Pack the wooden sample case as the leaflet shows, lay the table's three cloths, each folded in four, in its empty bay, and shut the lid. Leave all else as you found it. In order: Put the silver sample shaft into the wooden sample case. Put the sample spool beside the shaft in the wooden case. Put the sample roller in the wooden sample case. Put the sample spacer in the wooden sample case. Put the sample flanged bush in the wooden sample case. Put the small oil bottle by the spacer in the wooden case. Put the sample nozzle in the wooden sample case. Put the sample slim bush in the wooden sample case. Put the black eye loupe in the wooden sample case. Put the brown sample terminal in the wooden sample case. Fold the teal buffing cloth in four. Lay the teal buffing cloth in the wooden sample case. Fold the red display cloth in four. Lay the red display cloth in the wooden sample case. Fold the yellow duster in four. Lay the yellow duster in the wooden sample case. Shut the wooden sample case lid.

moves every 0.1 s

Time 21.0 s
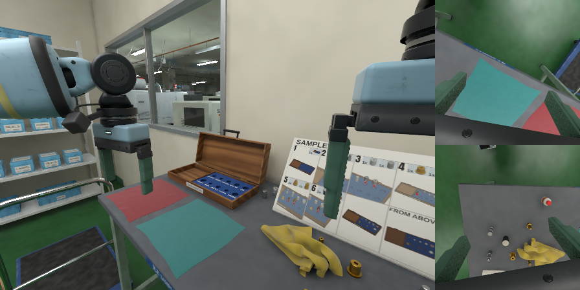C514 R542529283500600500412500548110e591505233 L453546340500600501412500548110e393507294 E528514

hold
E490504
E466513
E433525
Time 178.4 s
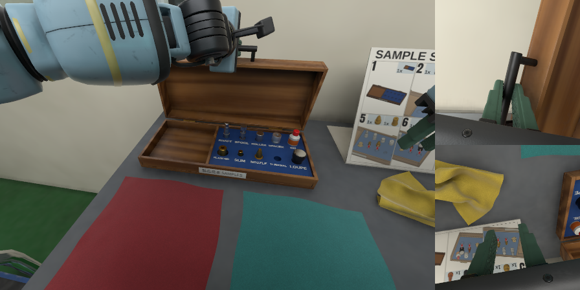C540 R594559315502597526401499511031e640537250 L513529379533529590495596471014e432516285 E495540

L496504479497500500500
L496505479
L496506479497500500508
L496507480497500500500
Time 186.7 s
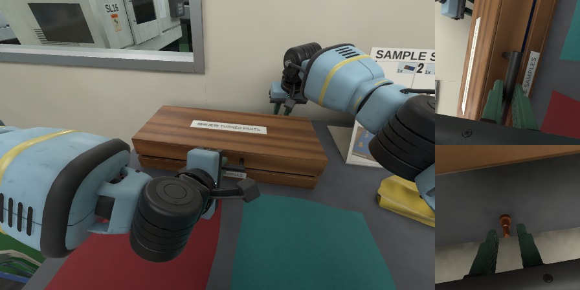C540 R558587393502595533400500509027e573542300 L503577324533545583492589455014e413528284 E495540

hold
hold
hold
R501500499501500500496
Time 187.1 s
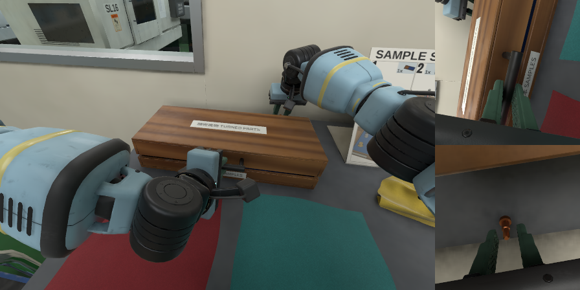C540 R558588393503594533400500509027e573542300 L503577324533545583492589455014e413528284 E495540

hold
R500500500500500500496
R499500500
R500500500500500500496
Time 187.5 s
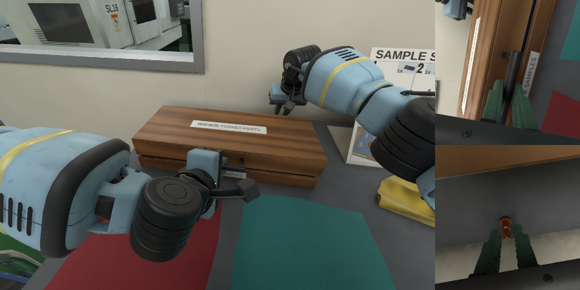C540 R558588393503594533400500509019e574542300 L503577324533545583492589455014e413528284 E495540

hold
R500500500500500500496
hold
R500500500500500500497
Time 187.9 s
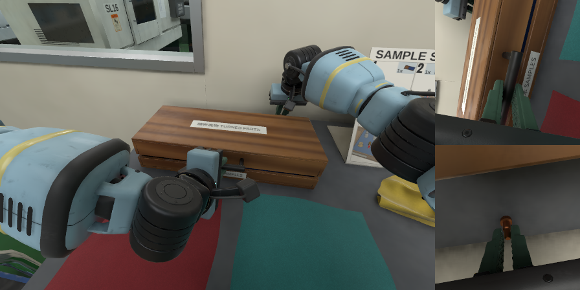C540 R558588393503594533400500509012e574542300 L503577324533545583492589455014e413528284 E495540

hold
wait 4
R500495499
R499490497
R499482496
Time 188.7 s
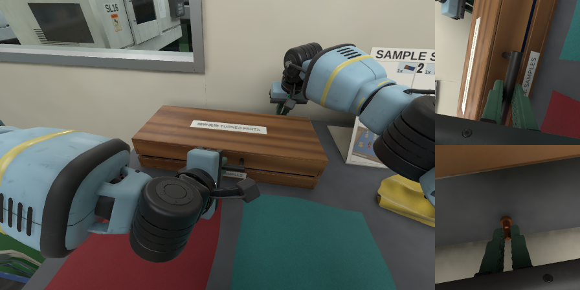C540 R558586392503594533400500509011e575541300 L503577324533545583492589455014e413528284 E495540

R499476494
R499469491
R499466488
R500465482
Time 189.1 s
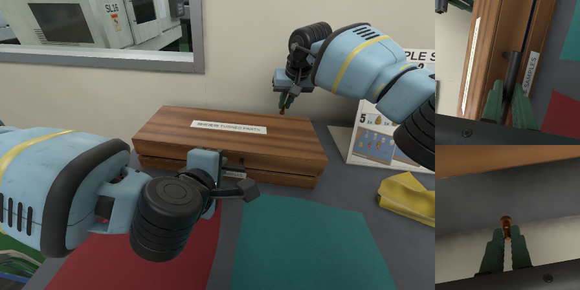C540 R557574388503594533400500509011e580536298 L503577324533545583492589455014e412528284 E495540

R500468476
R502472470
R503476466
R504481464
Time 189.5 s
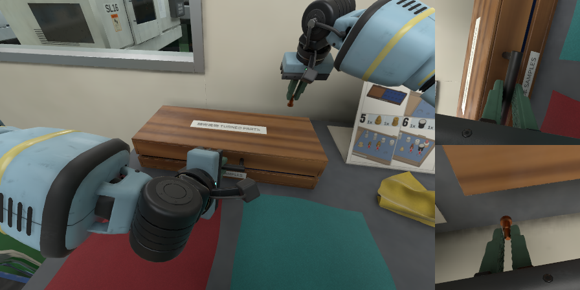C540 R558562376503594534400500509011e593531294 L503577324533545583492589455014e412528284 E495540

R505485462500499500500
R506491460499498500500
R507496459499498500500
R508498459499497500500
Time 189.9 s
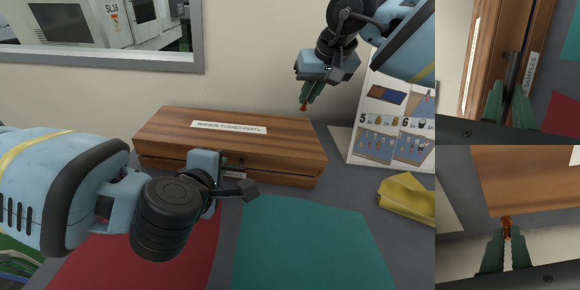C540 R560557359503594534400500507011e607530287 L503577324533545583492589455014e412528284 E495540

R510499459500497500500
R513500460500497500500e531502477
R516502461499497500500e531501474
R520503463499497501500
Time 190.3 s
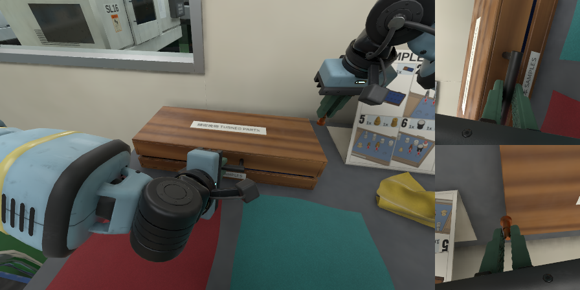C540 R565558342501594534400501502011e620531277 L503577324533545583492589455014e412529284 E495540

R523505465499497501500
R525505468499497500500
R524505469
R521504473499498500500
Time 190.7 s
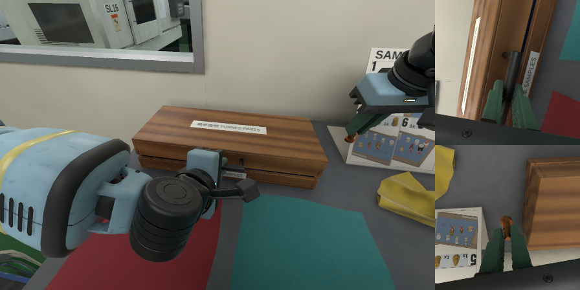C540 R574559329500594534400500499011e632534265 L503577324533545583492589454014e412529284 E495540

R517504479
R513503485499498500500
R509502490
R504501495
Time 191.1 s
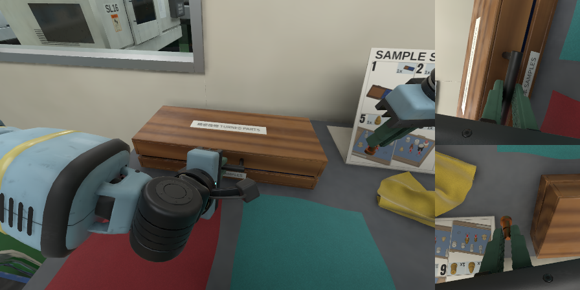C540 R581561320499594533400500496011e637536257 L503577324533545583492589454014e412529284 E495540

R501500498500500500500
hold
hold
L500498500
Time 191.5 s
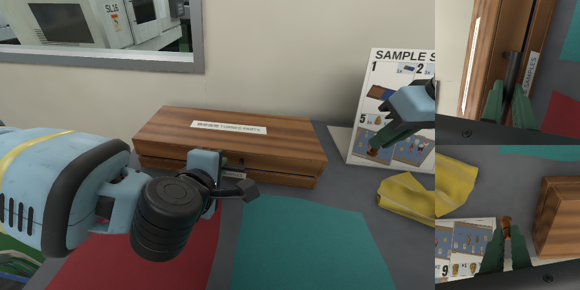C540 R581561320499594533400500496011e637536256 L503577324533545583492589454014e412529284 E495540

L500496501
L500493501
L500490502
L500487503501500500500
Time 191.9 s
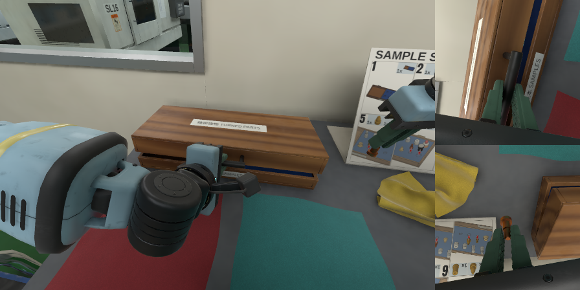C540 R581561320499594533400500496011e637536256 L503574324533546583492589454014e412527284 E495540

L500485504
L501484505502500500500
L501481507
L501479508502500499500e501488496
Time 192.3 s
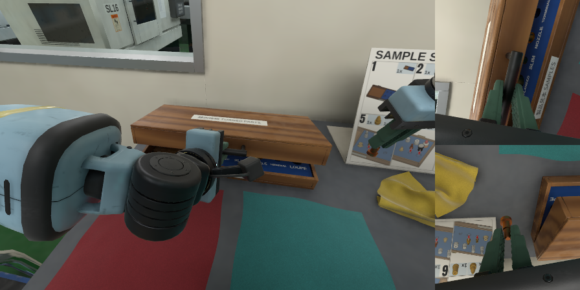C540 R581561320499594533400500496011e637536257 L504567326533544584492589456013e412524283 E495540

L501480509
L501480510502499500500
L502480511502499500500
L502481512
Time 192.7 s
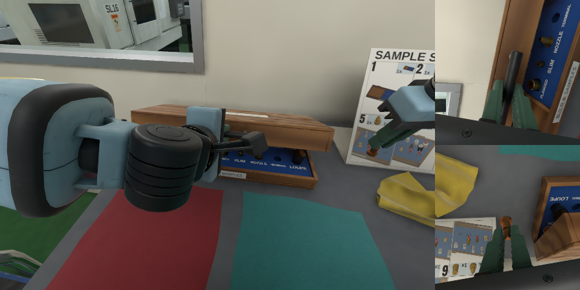C540 R581561320499594533400500496011e637536257 L504558331533542585493590458014e412519281 E495540

L502482512502500499500
L502482513e500492497
L502482514502500499500e503491497
L503483514
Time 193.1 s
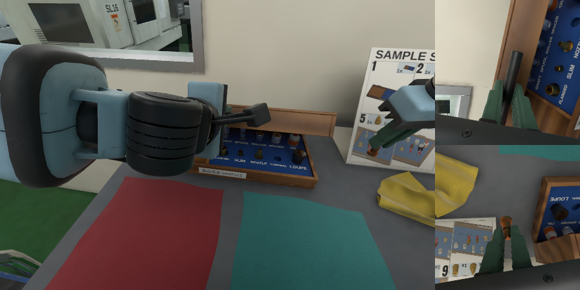C540 R581561320499594533400500496011e637536257 L505550336533540585493591460014e412515280 E495540

L503484515502499500500
L503485515
L503485516501500499500
L503486517502500499500
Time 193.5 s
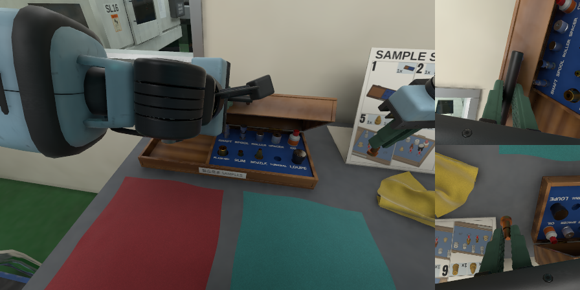C540 R581561320499594533400500496011e637536257 L506544342533539586493592461014e413513280 E495540

L503486517
L503487517502500500500
L503487518502500499500
L503488518e509496501
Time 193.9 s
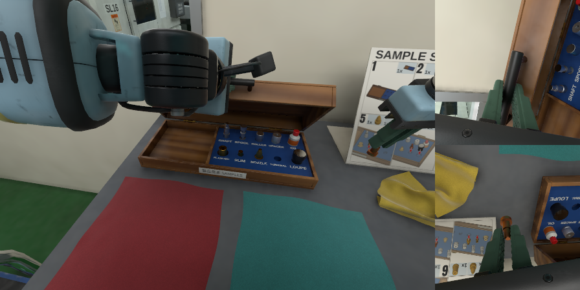C540 R581561320499594533400500496011e637536257 L508539349534537587494593463014e416513280 E495540

L503489518502500500500
L503490519502499500500
L504491519502499499500
L504492520
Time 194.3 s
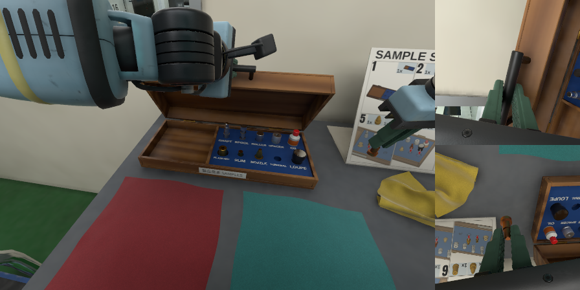C540 R581561320499594533400500496011e637536257 L509534358533535588494594465014e419512281 E495540

L504492520502500500500
L504493520
L504494520502500499500
L504495520502500499500
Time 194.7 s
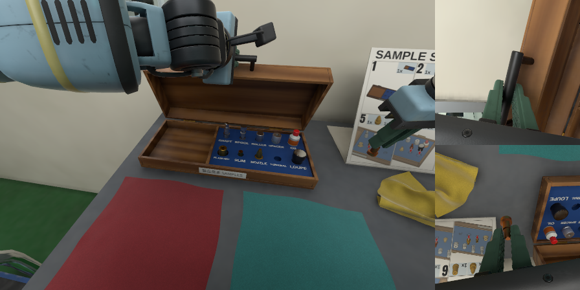C540 R581561320499594533400500496011e637536257 L511531367534533588494594467014e424513282 E495540

L504496521e513502503
L504497521502500499500e513502503
L504498521
L504499521502499500500
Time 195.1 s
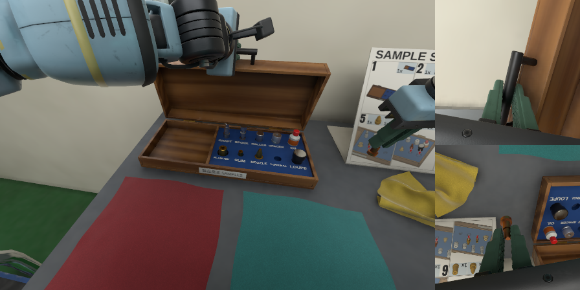C540 R581561320499594533400500496011e637536257 L512530376534531589495595469014e429514284 E495540

L504500521
L504501521502500499500
L504502521
L504503521501499499500
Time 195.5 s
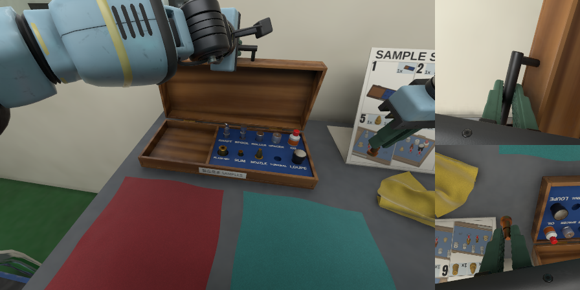C540 R581561320499594533400500496011e637536257 L514530385534529589495596471014e436518286 E495540

L504503520501499500500
L503504517501500500500
L503504515
L502504512
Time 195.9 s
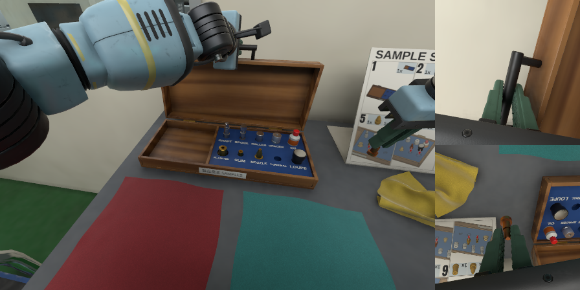C540 R581561320499594533400500496011e637536257 L515531392534528590495596472014e444522287 E495540

L502503510501499499500
L502503507
L501502505501500500500
hold
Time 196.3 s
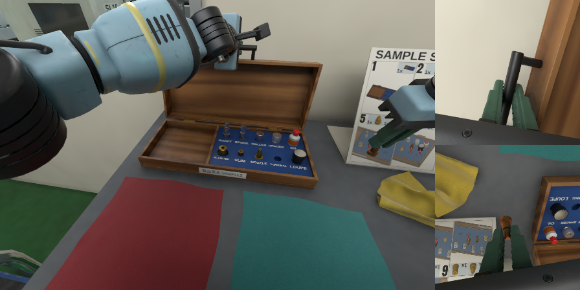C540 R581561320499594533400500496011e637536257 L516532395534527590495596473014e447524287 E495540

hold
hold
L500501500500500500513
hold
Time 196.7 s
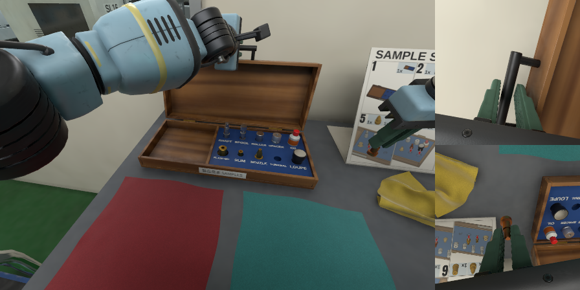C540 R581561320499594533400500496011e637536257 L516533395534527590495596473027e448524287 E495540

L500500500
hold
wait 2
R498500501 L498498495
R495500502 L496496489
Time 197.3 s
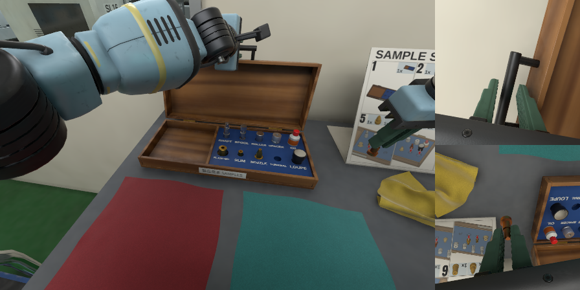C540 R581561320499594533400500496011e637536257 L516532394534527590495596473027e446523287 E495540

R491500504 L493492482
R488500505 L490491476
R484501506 L486491469499500500500e465479492
R481501507 L483494463497501501503e463479490
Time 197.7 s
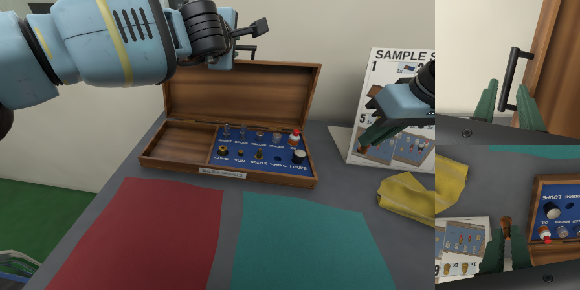C540 R576561322499594533400500496011e634536261 L511529384534527590495596473027e434517285 E495540

R479501508e488495516 L480500461492502505500
R479501509e488493515 L478509461487504508500
R478501509 L476513461485505510500
R478501508 L475516461484506510505e470492488
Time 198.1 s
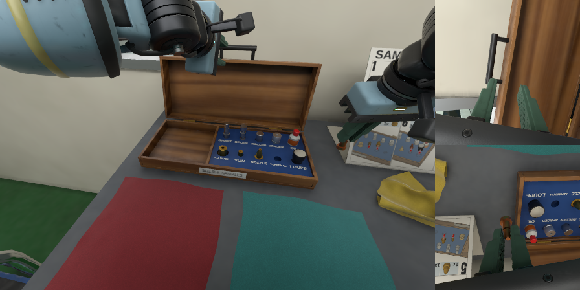C540 R567562326499594533400500496011e629533269 L502531368535543583485590460030e419509279 E495540

R478501508 L475517462484506510500e472498490
R479501509 L476517461484506510500e473506493
R479501509 L476516460484505510500e476505492
R478501508501499501500 L475517461484505510504
